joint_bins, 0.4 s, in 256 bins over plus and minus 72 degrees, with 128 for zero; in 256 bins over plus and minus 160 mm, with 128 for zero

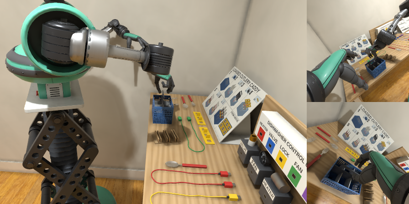R joints 81 6 -100 89 38 -92 107, 484 63 159, 11 -5 -99, 94 -33 12, 27, tips 15 26 125, 24 68 125, 6 68 125, -10 41 66, -21 40 59. L joints -3 49 24 117 100 -75 -21, 399 273 307, 7 -49 -87, -73 57 -38, 96, tips 15 12 123, 21 -106 124, 4 -106 125, -13 -107 122, -28 -104 102. Torso joints 388. Base. Camera 13 -857 583, 37 82 -43, 92 -38 7

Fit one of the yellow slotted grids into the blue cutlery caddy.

131 129 132 131 131 124 125 72 128 128 128 128 128 128 128 128 128 128 128 128 128 127 128 128 128 128 128 128 128 128 255 128 128 128 128 128 128 128 128 128 128 128 128 128 128 128 128 128 128 128
